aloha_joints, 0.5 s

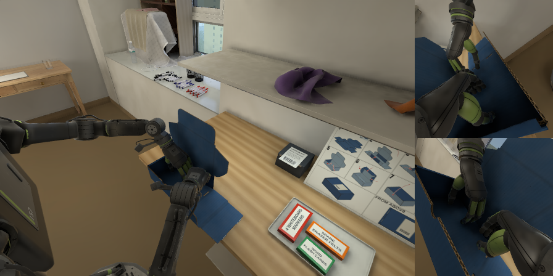R joints 22 20 -27 106 32 -61 -1, 523 -67 904, 25 18 -95, 77 55 31, 16, tips 15 32 124, 21 63 125, 4 63 125, -13 63 122, -28 65 109. L joints 56 27 -62 84 78 -63 -39, 511 39 888, 7 0 -100, -14 99 -1, 60, tips 15 -10 124, 21 -85 125, 4 -84 125, -13 -85 122, -28 -87 109. Torso joints 457. Base. Camera 230 -463 1518, 53 59 -61, 75 -66 1
[0.982, 0.470, -1.088, 1.460, 1.365, -1.107, -0.681, 0.62, 0.015, -0.010, 0.124, 0.021, -0.085, 0.125, 0.004, -0.084, 0.125, -0.013, -0.085, 0.122, -0.028, -0.087, 0.109, 0.392, 0.345, -0.471, 1.858, 0.552, -1.058, -0.025, 0.17, 0.015, 0.032, 0.124, 0.021, 0.063, 0.125, 0.004, 0.063, 0.125, -0.013, 0.063, 0.122, -0.028, 0.065, 0.109, 0.457, 0.000, 0.000, 0.000]

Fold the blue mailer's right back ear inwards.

[0.966, 0.468, -1.093, 1.448, 1.362, -1.092, -0.694, 0.62, 0.016, -0.012, 0.125, 0.021, -0.090, 0.125, 0.004, -0.084, 0.125, -0.013, -0.085, 0.122, -0.028, -0.087, 0.109, 0.273, 0.518, -0.187, 1.688, 1.569, -0.938, -0.816, 0.67, 0.015, 0.008, 0.124, 0.021, 0.085, 0.125, 0.004, 0.090, 0.124, -0.013, 0.086, 0.121, -0.027, 0.088, 0.109, 0.457, 0.000, 0.000, 0.000]
